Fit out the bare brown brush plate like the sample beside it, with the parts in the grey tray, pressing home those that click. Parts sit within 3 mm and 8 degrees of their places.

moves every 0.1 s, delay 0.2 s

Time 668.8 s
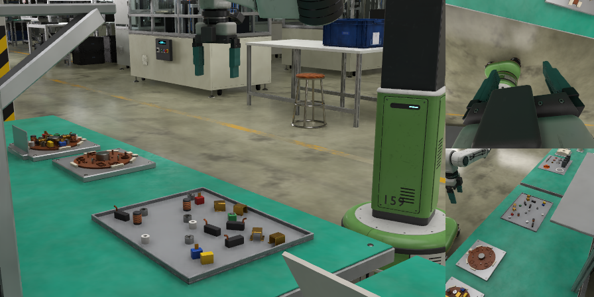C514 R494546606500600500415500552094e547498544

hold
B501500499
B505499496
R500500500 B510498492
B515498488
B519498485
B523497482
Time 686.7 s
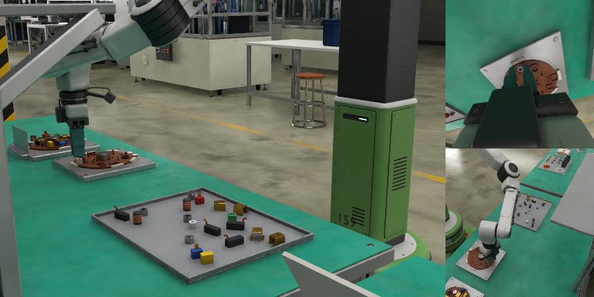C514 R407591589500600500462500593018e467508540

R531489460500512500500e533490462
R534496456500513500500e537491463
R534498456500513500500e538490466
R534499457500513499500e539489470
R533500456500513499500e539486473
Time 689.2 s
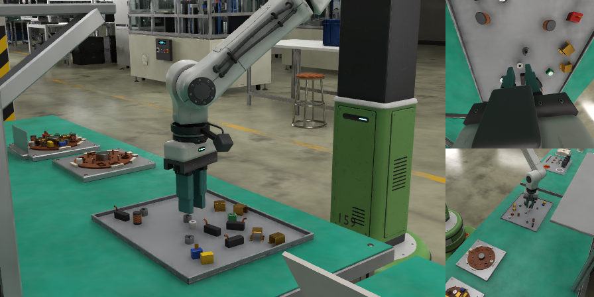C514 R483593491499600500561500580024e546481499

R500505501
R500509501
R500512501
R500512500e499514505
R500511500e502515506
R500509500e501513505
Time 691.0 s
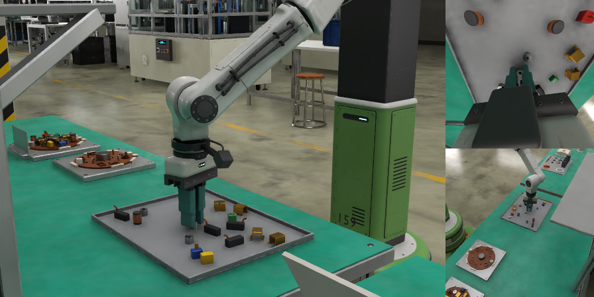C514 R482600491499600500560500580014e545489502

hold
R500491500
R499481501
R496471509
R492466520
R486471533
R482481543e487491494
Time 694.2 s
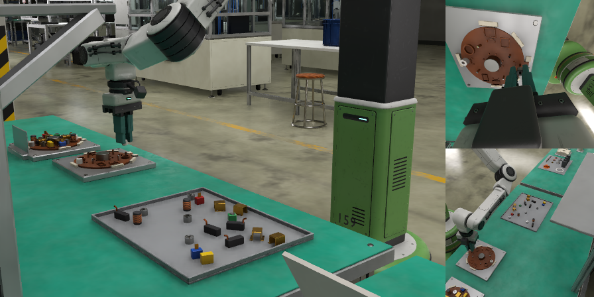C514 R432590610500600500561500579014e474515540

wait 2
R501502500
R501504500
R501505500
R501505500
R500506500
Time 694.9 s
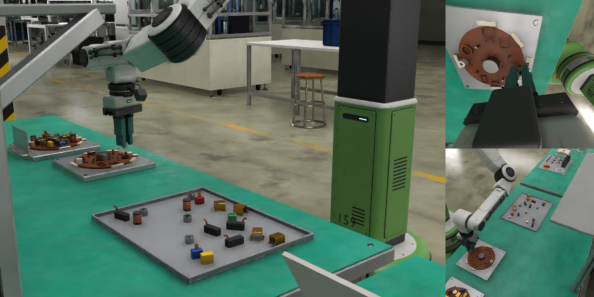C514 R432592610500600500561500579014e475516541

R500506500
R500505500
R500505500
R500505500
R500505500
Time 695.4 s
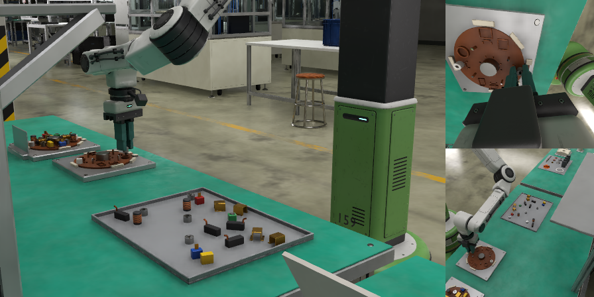C514 R432595610500600500561500579014e475517541

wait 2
R500505500
R500508500
R500510500
R500512500
R500512500
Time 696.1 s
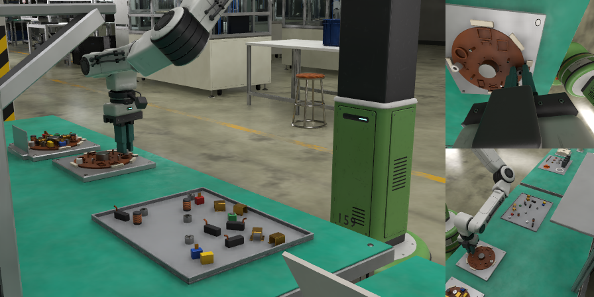C514 R432596610500600500561500579014e476517542

hold
hold
R501509500
R501508500
R501504500
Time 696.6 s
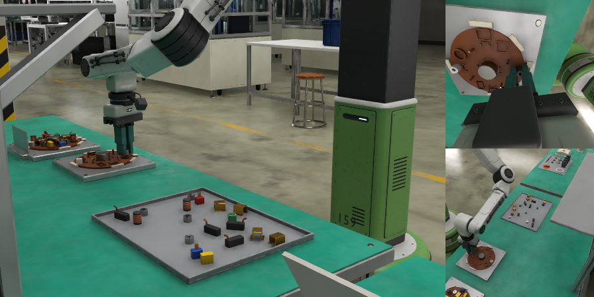C514 R432597610500600500561500579014e476518542

R501500500500500500510
R501499500500500500505
hold
hold
hold
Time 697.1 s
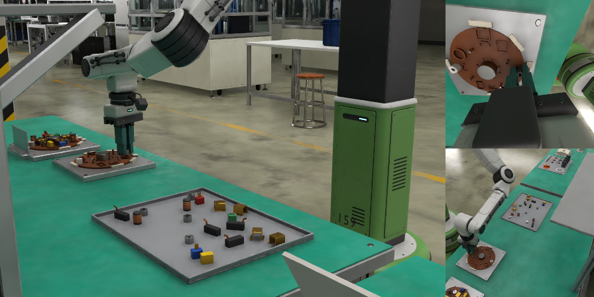C514 R433597610500600500561500579016e476518542

hold
R500499500
R500494500e496496498
R500489500
R500492500
hold
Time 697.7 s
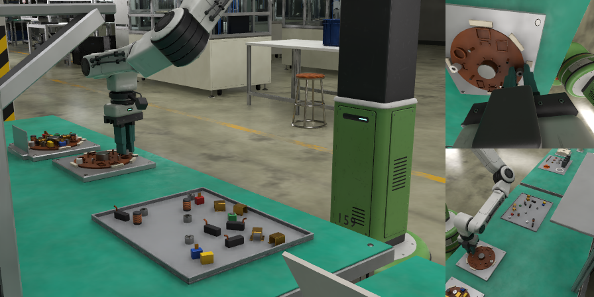C514 R433596610499600500561500579018e476517542

hold
R500500500500500500490
hold
hold
hold
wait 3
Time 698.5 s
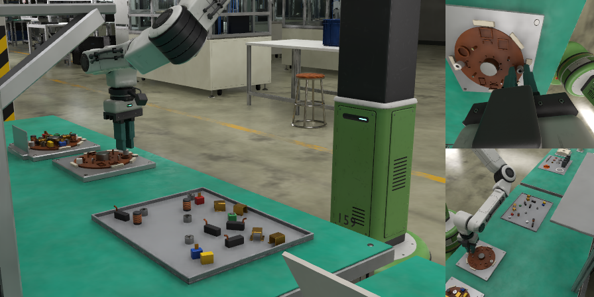C514 R433594610500600500561500579014e475517541

hold
R500502500
R500506500
R500509500
R500512500
R500514500
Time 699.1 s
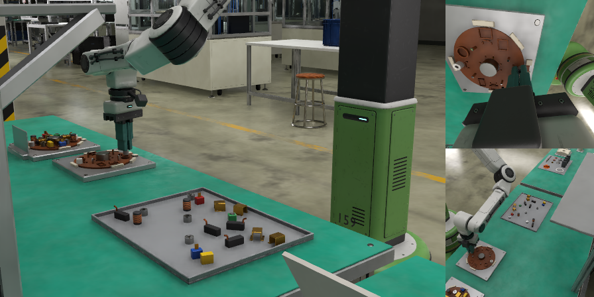C514 R432595610500600500561500579006e475517541

hold
hold
R501504500
R501493498
R504478490500501500500
R507467479500503500518
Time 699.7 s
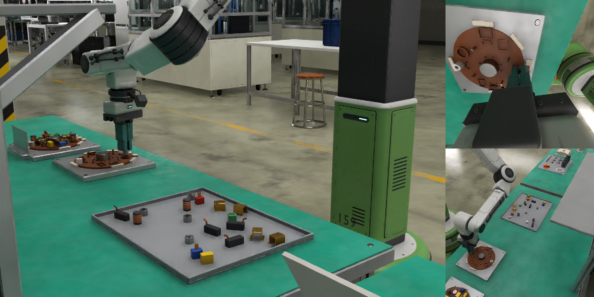C514 R432595610500600500561500579006e475517542

R513474464500504500500e515481464
R517485453500505500500e524480459
R518494448500506499500
R518498448500506499500
R519500448500506499500
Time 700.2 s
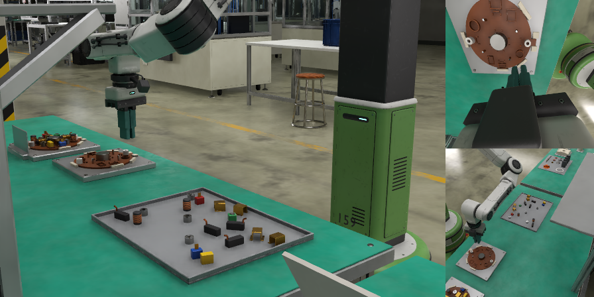C514 R438584595499600500566501576009e482509527

R519500447500506500500
R518500447500506500500
R518500448500506500500e533475475
R518500448500506500500
R518499448500505500500
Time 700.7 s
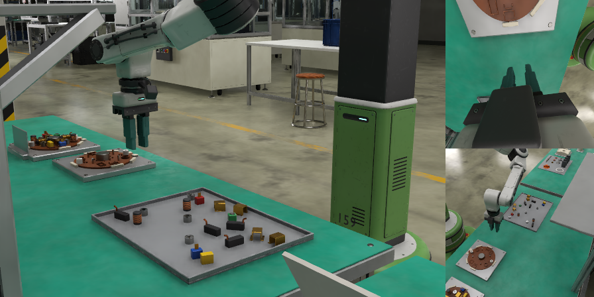C514 R448583567500600500574500567024e502499509

R518500448500505499500
R518500447499506499500
R518500447499506500500
R519500448500506500500
R519500448500506500500e526481494
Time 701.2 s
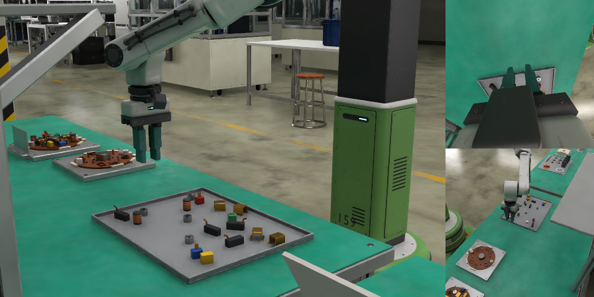C514 R458583538500600500581500559024e520486499

R518500447500506500500e524483496
R518500448500506500500e523487498
R518500448500506500500e521490499
R518500448500506500500e519492500
R518499447499506500500
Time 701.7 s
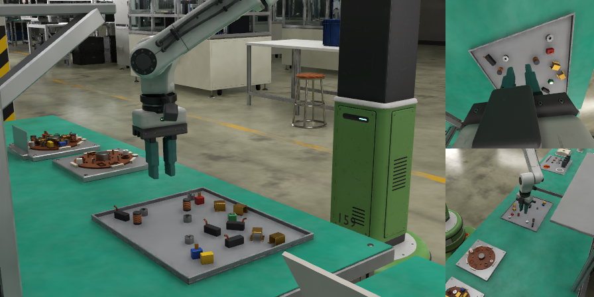C514 R468583509500600500587500550024e535477497

R518499448499506500500
R518501449500506500500
R519503448500506500500
R518506449500506500500e501509503
R516513456499505500500e495514503
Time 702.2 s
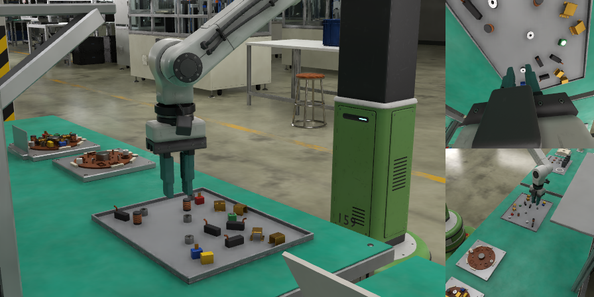C514 R478583481500600500592500540024e543476497

R512519465499504500500e491520505
R507520479e490518505
R502517492
R500510500500501500500
hold
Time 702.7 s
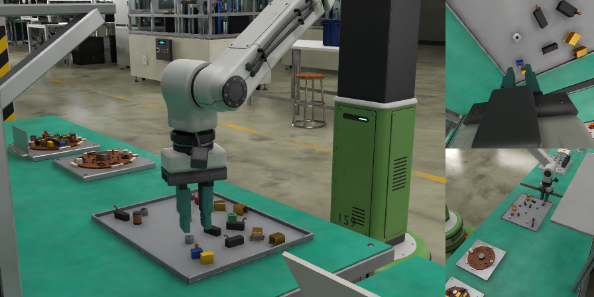C514 R485591459500600500594500533024e540485500

hold
hold
R500504501
R500509501499499500500
R500513501
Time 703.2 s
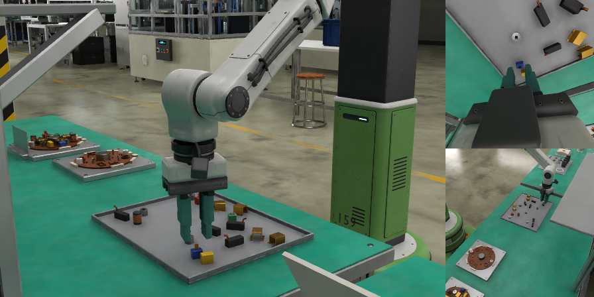C514 R486593459500600500595500532024e539487500

R500513500
R500512501
R500509500
hold
R500501500
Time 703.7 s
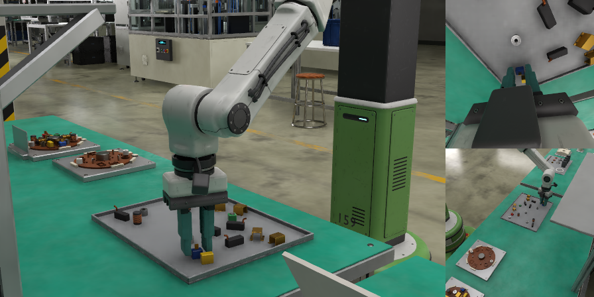C514 R486600460500600500594500533024e537491502

hold
R500500500500500500476
hold
hold
hold
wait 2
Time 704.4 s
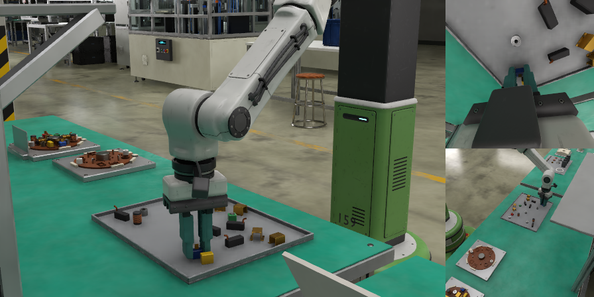C514 R486601460500600500594500533018e536492502

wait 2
R500491500
R499481502
R497470509e513475491
R492466519501499500500e514470491
R487471532501497500500e509473492
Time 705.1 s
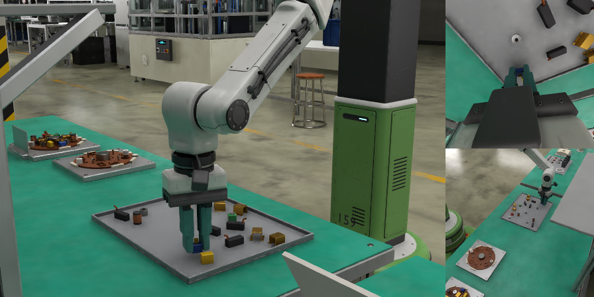C514 R485597460500600499594500533017e538490501

R481480542501497500500e503479494
R479488547501497500500e496485495
R479493549500497500500
R479497549500497500500
R479499549501496500500
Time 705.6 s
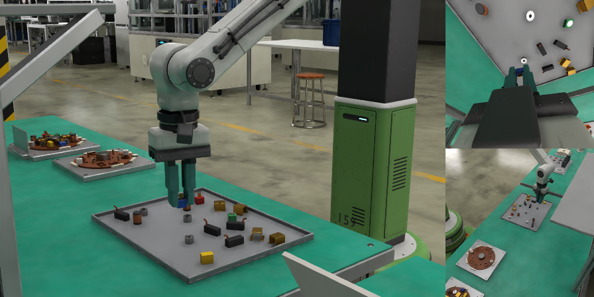C514 R478584478500600500593500537017e541476497

R478499549501496500500e481501498
R479500549500497500500e477501498
R479500549500497500500
R479500549501496500500
R478499548501496500500
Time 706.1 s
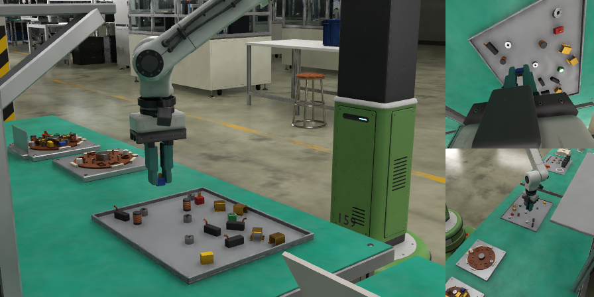C514 R466583504500600500591500542017e532476496

R479499548500497500500
R479500549500497500500e467511506
R478500549500496500500
R479500548500496500500
R480499549500497500500
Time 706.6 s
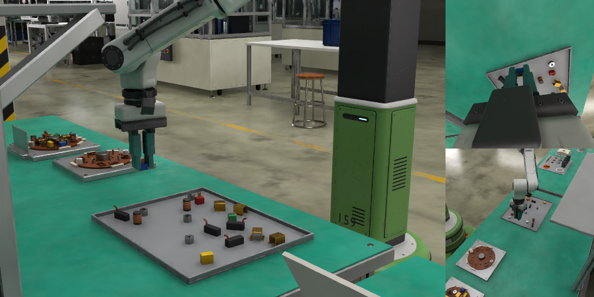C514 R454583531500600500588500548017e517482498

R479499549500497500500
R478500548500497500500e462516518
R479500548500497500500e462515520
R479500549500497500500e463515523
R479501549500496501500e464516527
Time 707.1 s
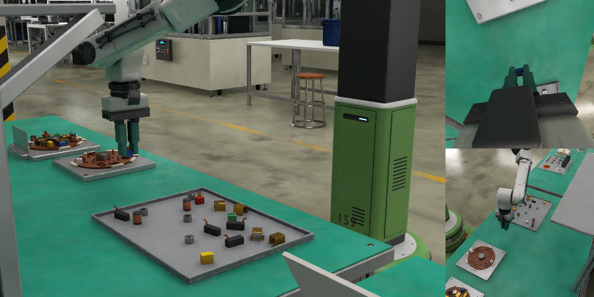C514 R442583557500600500584500554017e498491506

R479503547500496501500e466516529
R482509540e472516529
R487514531500498500500e480515526
R493516518e490511517
R497513507
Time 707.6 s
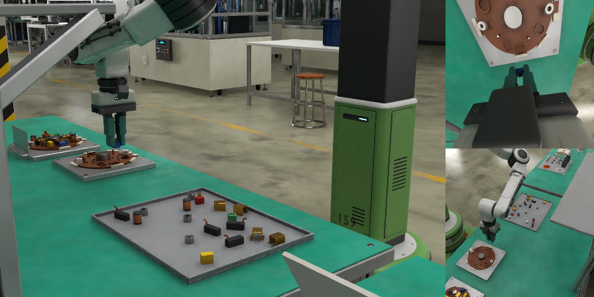C514 R431585582500600500581500559017e479500520

R500507500
hold
R500500500
hold
R500500500
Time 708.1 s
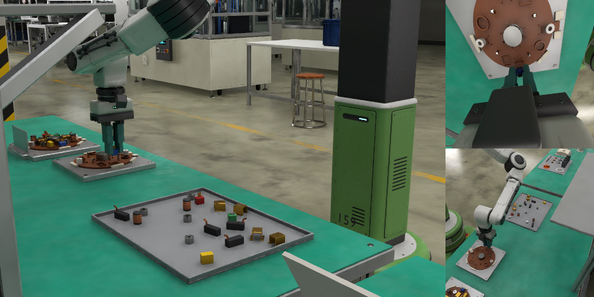C514 R430591587499600500580501560017e477503525

R500502500
R500504500
R500505500
R500505500
R500506501
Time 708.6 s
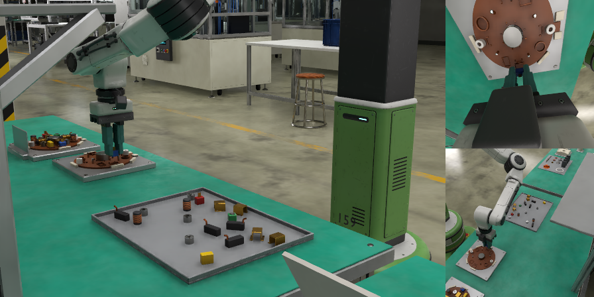C514 R429592587500600500580500560017e477504526

R500506501
R500505500
R500505500
R501505500
R501505500
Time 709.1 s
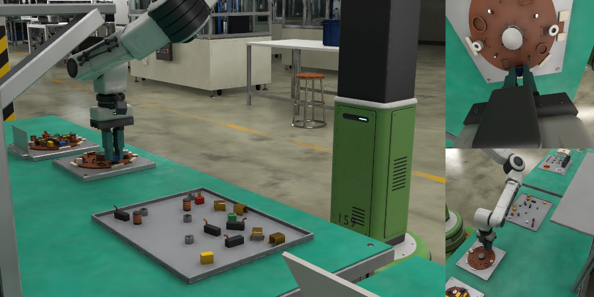C514 R429595587499600500580501560017e477505527

hold
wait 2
R500504500
R500507500
R500510500
R500512500
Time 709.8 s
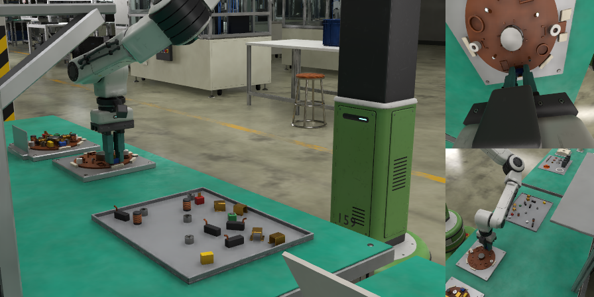C514 R429597587500600500580500560017e477506527

hold
hold
R500506500
R500501500500500500510
R500500500500500500504
hold
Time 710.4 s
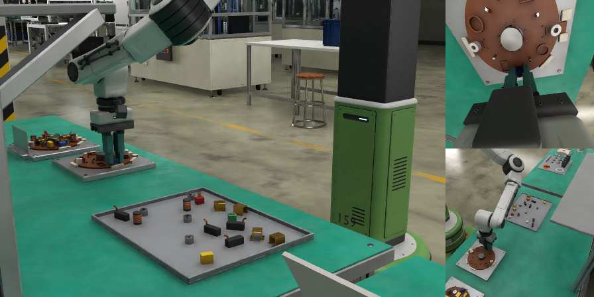C514 R429597587500600500580500560017e477506528

hold
hold
hold
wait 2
R500491500
R501481499
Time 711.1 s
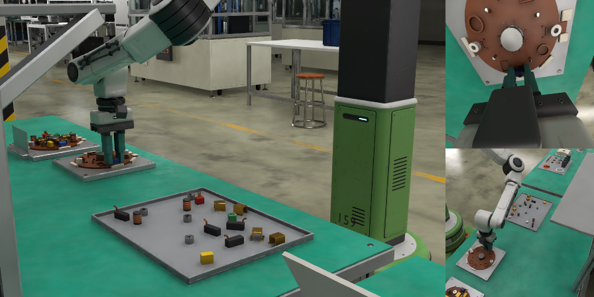C514 R429597587500600500580500560021e477506528

R508473491e505485483
R516470482500501500507e513481474
R525477471e525481469
R532487464501501500500e535483468
R535495460501502500500
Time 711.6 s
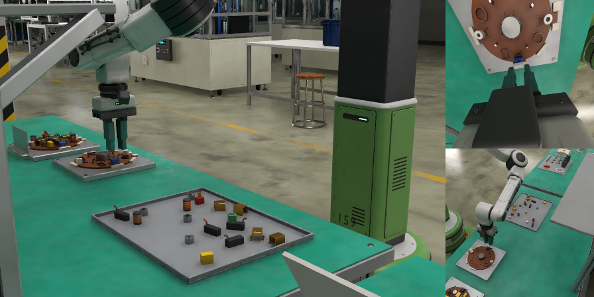C514 R433586583499600500580501559021e480501521

R536499459500502499500
R535500460500502499500
R535500460500502500500
R536500460500502500500
R536500460e541476484
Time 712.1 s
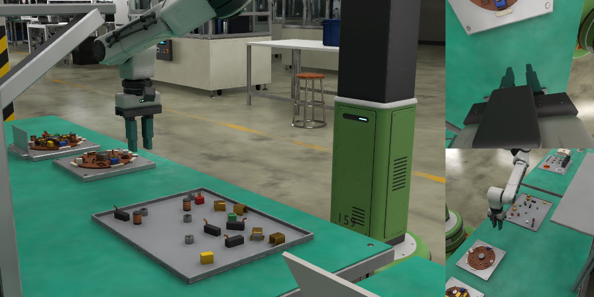C514 R451583562499600500582500557028e502492505

R535500459500502499500e539475487
R535500459e540476490
R535503460500502500500
R534506461
R529513466500501500500e533493501
